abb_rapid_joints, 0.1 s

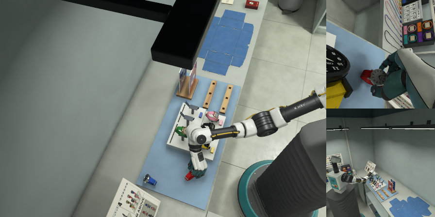R joints 46 4 52 48 -89 -121, 619 -133 70, 46 19 -87, -38 93 0, 27, tips 15 18 124, 15 75 125, 6 44 74, -10 41 66, -21 39 59. Torso joints 450. Base. Camera 773 226 1397, -6 -49 -87, -97 24 -7
MoveAbsJ [46.4,3.6,52.2,47.8,-89.4,-121.4], vmax, fine, tool0;
g_MoveTo 26.7;
Set_thumb [15.3,17.6,124.4];
Set_index [14.9,75.1,125.3];
Set_middle [5.8,43.6,73.8];
Set_ring [-9.8,40.5,65.9];
Set_little [-21.1,39.2,59.4];
Set_torso [450.3];
Set_base [0.0,0.0,0.0];

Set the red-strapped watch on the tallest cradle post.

g_MoveTo 21.4;
Set_thumb [15.3,20.5,124.3];
Set_index [14.8,70.9,125.3];
Set_middle [5.7,43.1,73.2];
Set_ring [-9.9,40.4,65.7];
Set_little [-21.6,39.3,58.6];
